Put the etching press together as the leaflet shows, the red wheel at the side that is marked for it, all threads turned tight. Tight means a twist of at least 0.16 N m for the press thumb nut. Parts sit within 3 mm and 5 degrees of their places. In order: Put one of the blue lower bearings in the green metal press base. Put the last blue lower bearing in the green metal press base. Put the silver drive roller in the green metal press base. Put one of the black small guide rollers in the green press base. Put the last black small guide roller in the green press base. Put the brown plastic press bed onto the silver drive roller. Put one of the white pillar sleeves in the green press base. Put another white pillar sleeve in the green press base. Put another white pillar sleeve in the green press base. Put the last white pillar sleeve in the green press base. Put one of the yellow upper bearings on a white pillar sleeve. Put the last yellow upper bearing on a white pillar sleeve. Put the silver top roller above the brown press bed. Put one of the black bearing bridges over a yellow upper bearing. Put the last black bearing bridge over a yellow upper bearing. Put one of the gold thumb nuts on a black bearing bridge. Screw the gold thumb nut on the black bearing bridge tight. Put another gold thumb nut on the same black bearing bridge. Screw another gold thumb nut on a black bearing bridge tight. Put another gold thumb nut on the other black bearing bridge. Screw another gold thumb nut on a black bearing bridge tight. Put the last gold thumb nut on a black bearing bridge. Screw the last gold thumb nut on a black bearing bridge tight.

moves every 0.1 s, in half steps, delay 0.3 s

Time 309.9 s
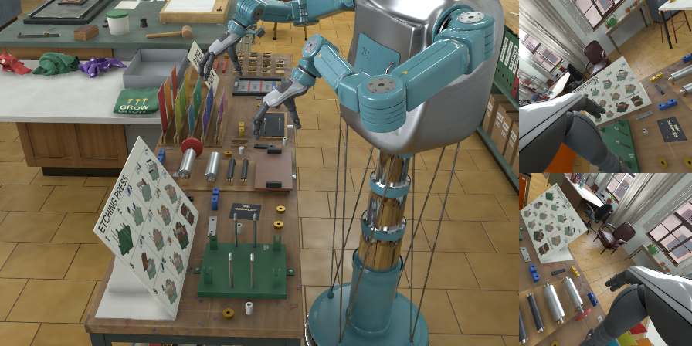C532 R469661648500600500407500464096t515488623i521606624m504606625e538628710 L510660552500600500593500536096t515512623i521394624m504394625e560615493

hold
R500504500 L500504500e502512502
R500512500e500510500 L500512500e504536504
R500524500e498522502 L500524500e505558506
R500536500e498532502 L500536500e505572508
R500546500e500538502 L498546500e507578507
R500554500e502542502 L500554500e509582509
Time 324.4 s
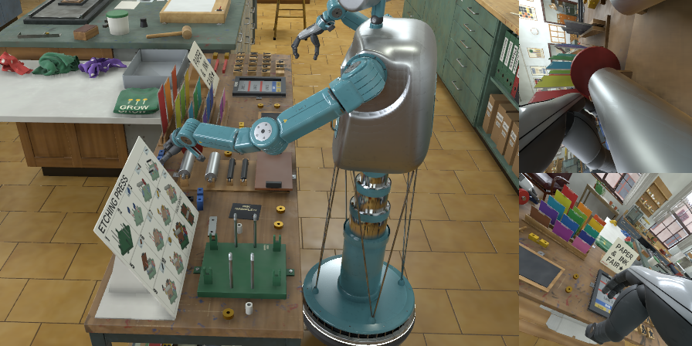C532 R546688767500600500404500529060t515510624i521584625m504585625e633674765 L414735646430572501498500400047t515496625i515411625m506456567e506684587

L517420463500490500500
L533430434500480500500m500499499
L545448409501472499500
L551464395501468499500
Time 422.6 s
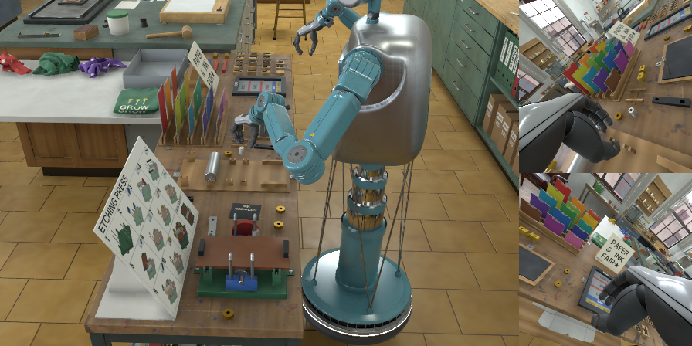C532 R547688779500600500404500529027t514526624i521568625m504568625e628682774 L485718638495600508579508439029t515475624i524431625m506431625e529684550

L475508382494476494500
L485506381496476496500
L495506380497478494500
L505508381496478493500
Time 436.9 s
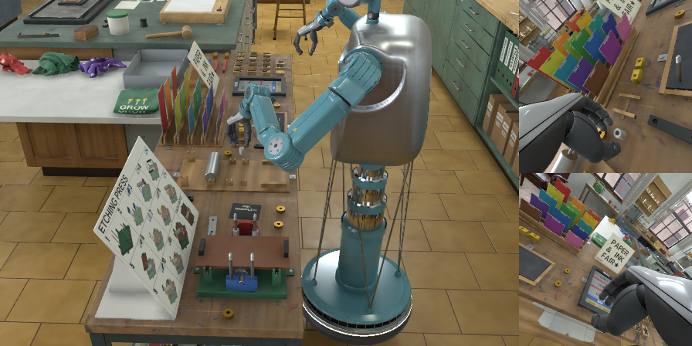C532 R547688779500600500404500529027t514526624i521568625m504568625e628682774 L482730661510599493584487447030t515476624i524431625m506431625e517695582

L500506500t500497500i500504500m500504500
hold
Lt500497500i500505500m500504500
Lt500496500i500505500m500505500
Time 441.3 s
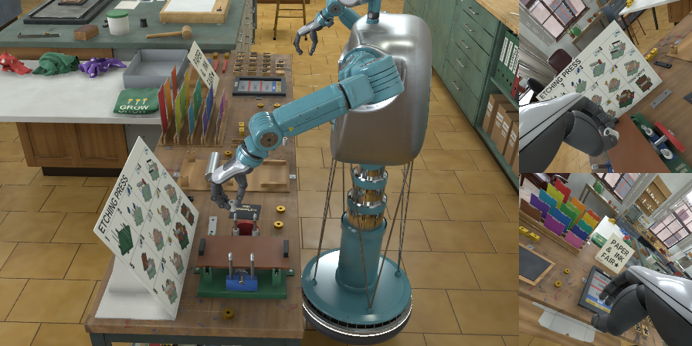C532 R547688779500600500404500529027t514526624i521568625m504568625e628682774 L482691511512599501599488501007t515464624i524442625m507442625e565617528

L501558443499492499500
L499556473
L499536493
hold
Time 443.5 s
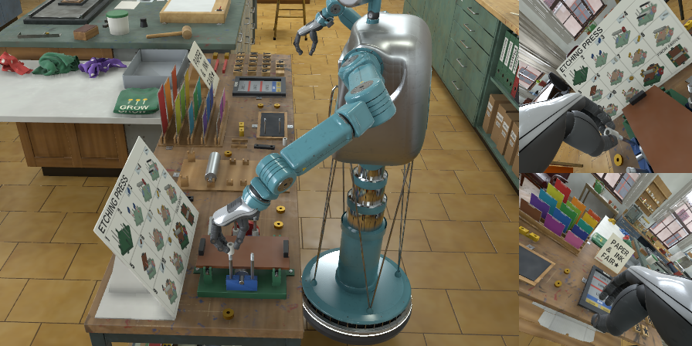C532 R547688779500600500404500529027t514526624i521568625m504568625e628682774 L481703488502600498599499511007t516464624i524442625m506443625e561630525

hold
hold
L500510500
L501520499
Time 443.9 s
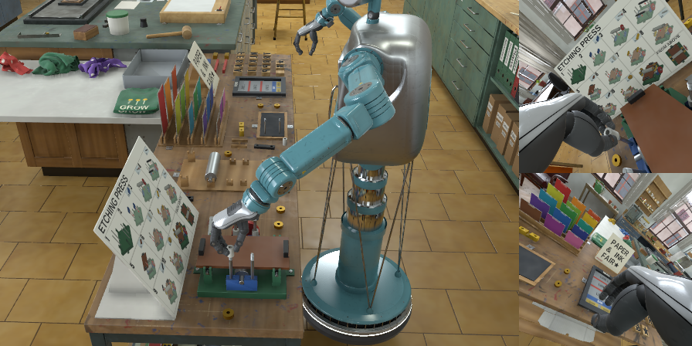C532 R547688779500600500404500529027t514526624i521568625m504568625e628682774 L481705488501600498599499511007t516464624i524442625m506443625e561631525

L500522500
L500516500
L500510500
hold
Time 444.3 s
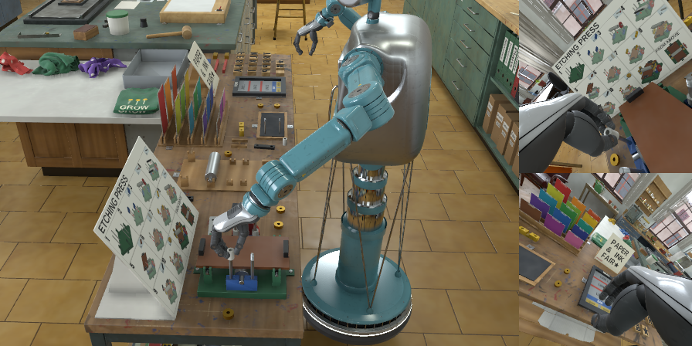C532 R547688779500600500404500529027t514526624i521568625m504568625e628682774 L481708488502600498599499511007t516464624i524442625m506443625e561632525

hold
hold
L500512500
L500528500t500487496
L500544500
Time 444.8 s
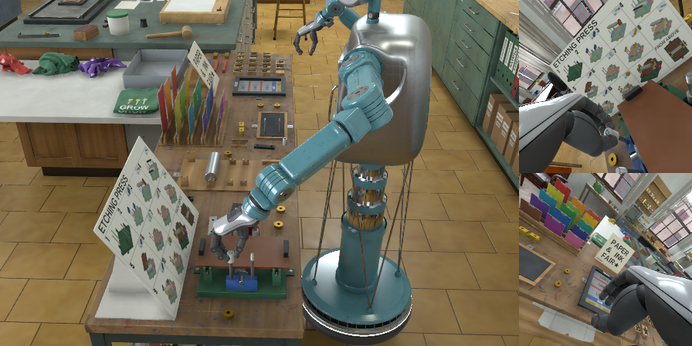C532 R547688779500600500404500529027t514526624i521568625m504568625e628682774 L481710488501600498599499511007t516464624i524442625m506443625e560633525

L500550500
L500546500
L500536500t501490496i498505498m500505497
L500520500t500496499i499502499m500502499
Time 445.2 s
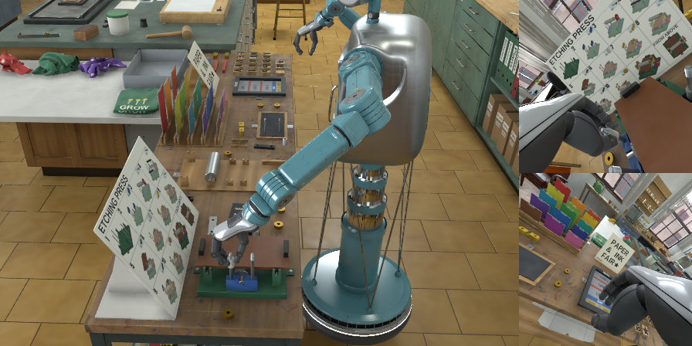C532 R547688779500600500404500529027t514526624i521568625m504568625e628682774 L481715488501600498599499511007t515465624i524442625m506442625e558635525

L500508500t500501500i500499500m500499500
Lt500501500m500499500
Lt500502500i500498500m500498500
Lt500502500i500498500m500498500
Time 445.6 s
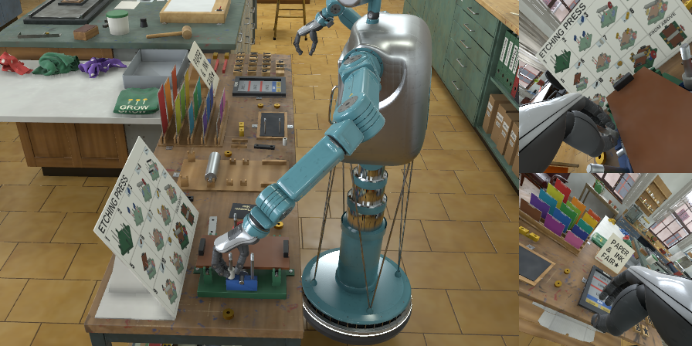C532 R547688779500600500404500529027t514526624i521568625m504568625e628682774 L481722488501600498599499511008t515465624i524442625m506442625e556639525

Lt500506500i500494500m500493500
Li500494500
hold
hold
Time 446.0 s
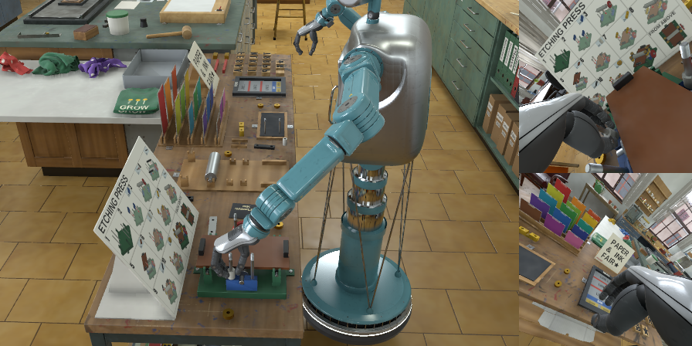C532 R547688779500600500404500529027t514526624i521568625m504568625e628682774 L481723488501600498599499511013t515467624i524440625m506440625e556639525

hold
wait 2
L500480500
L500458500
L501430504500502500500
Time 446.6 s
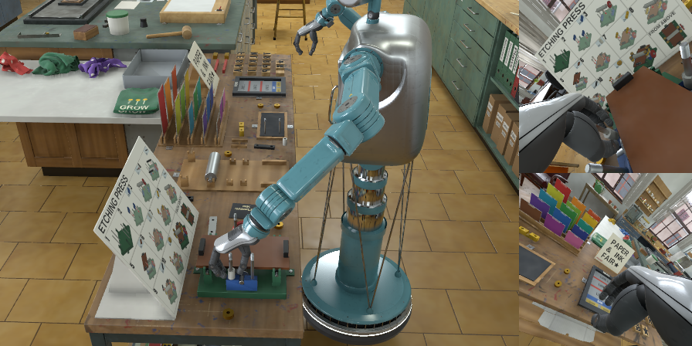C532 R547688779500600500404500529027t514526624i521568625m504568625e628682774 L481723488502600498599499511024t515472624i524434625m506434625e556639525

L501412513501504501500
L502404537501512501500
L504412568500522503500t500503500i500497500m500497500
L507444596500532503500
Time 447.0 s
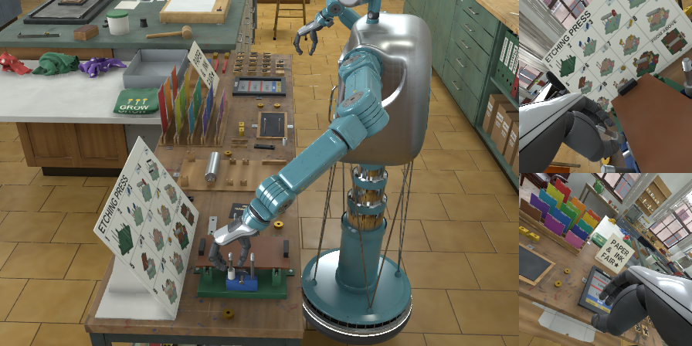C532 R547688779500600500404500529027t514526624i521568625m504568625e628682774 L481715489501600498599499510024t515473624i524434625m506434625e559635525

L508480615503540503500
L505506623503542503500
L506518625503542503500
L506522625503542503500
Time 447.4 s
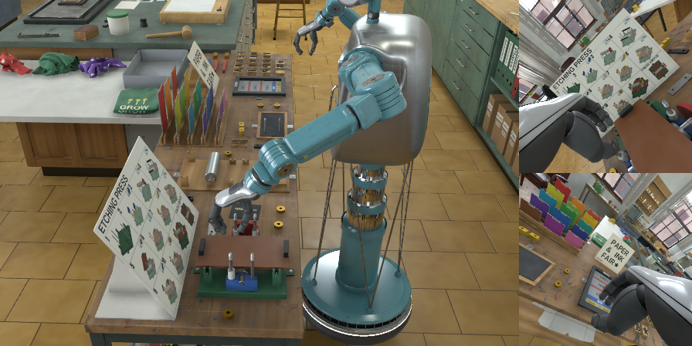C532 R547688779500600500404500529027t514526624i521568625m504568625e628682774 L482697505499600497600501492029t515475624i524431625m506431625e570624526

L506520625503542503500e494502500
L506522625503542503500
L506522625503542503500
L507520623504542501500
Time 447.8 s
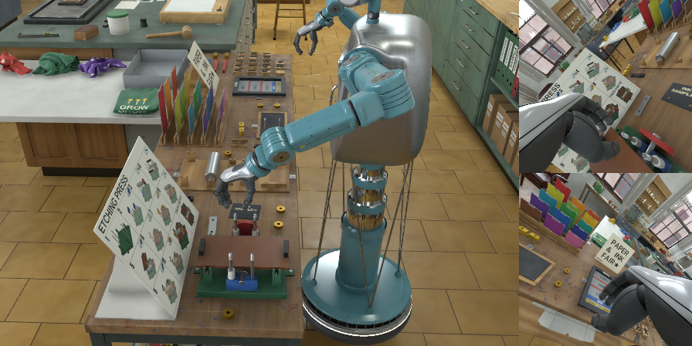C532 R547688779500600500404500529027t514526624i521568625m504568625e628682774 L483700528497600499594503465030t515475624i524431625m506431625e572625526

L507520623504542501500
L509520622504540501500
L513522623504540501500
L517522622504542501500
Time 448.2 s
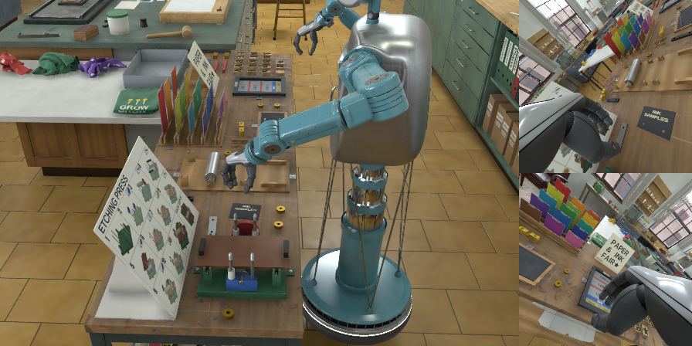C532 R547688779500600500404500529027t514526624i521568625m504568625e628682774 L485704555495600501578505438030t515475624i524431625m506431625e568626525

L522520621504542501500
L526520619504540501500
L532520619504540501500
L534520620504540501500
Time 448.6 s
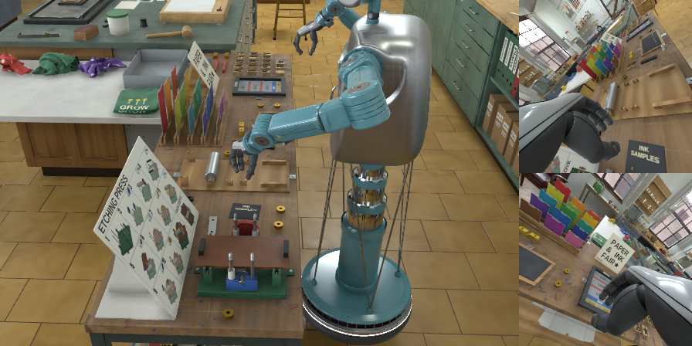C532 R547688779500600500404500529027t514526624i521568625m504568625e628682774 L488709581495600505556508418030t515475624i524431625m506431625e557632525

L536520618503540500500
L537520617503540500500
L540518617504540499500
L540518617504538499500
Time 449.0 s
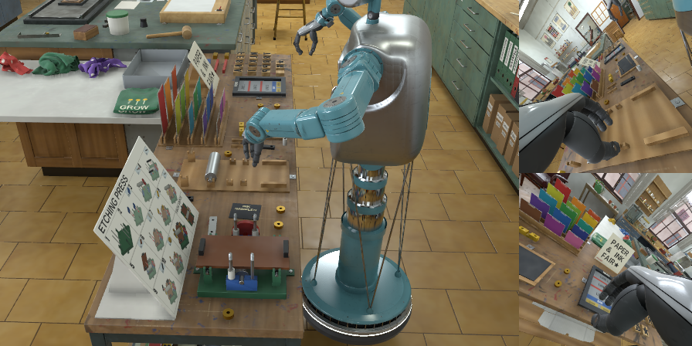C532 R547688779500600500404500529027t514526624i521568625m504568625e628682774 L494713607496599509529510405030t515475624i524431625m506431625e544642528

L540520617503538500500e422570572
L540520617504540501500e423564585
L540518617504540499500
L540520617504540499500
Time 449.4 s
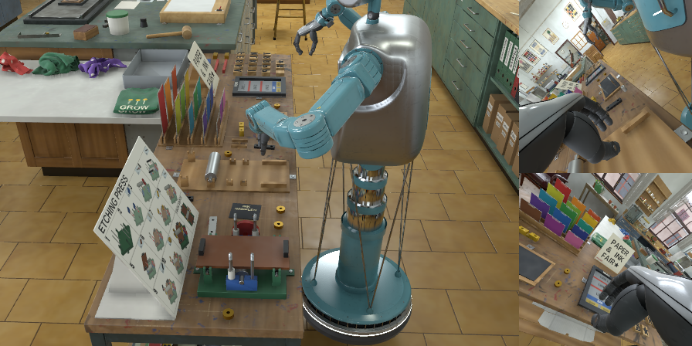C532 R547687779500600500404500529027t514526624i521568625m504568625e628682774 L504718635500599513497513401030t515475624i524431625m506431625e523662542

L540518617504538499500
L537518608504536499500
L532514597504532499500
L525512575501524499500
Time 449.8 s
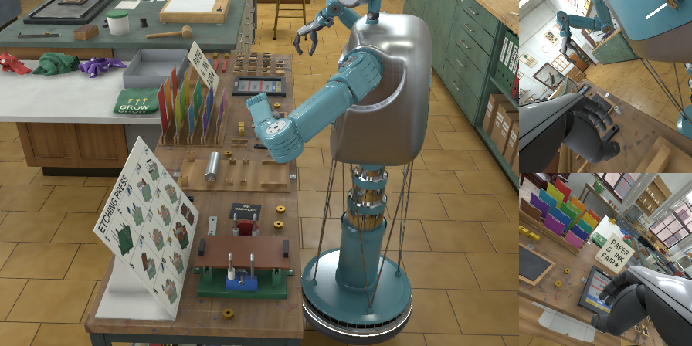C532 R547688779500600500404500529027t514526624i521568625m504568625e628682774 L512722660504599514468515406030t515475624i524431625m506431625e510674564

L517508550500518500500
L509504524
hold
L500500500
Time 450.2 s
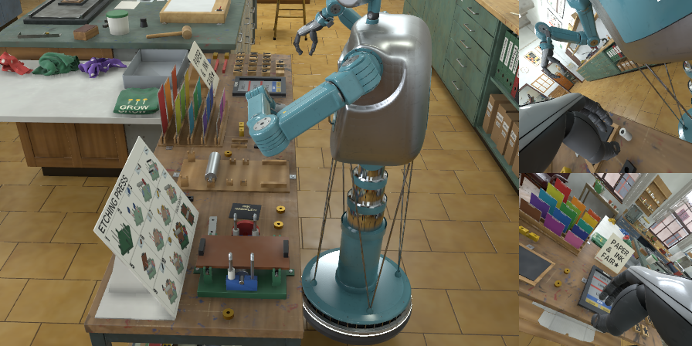C532 R547688779500600500404500529027t514526624i521568625m504568625e628682774 L518725677508599514450517415030t515475624i524431625m506431625e505679580

hold
hold
hold
hold
L504512496501500499500
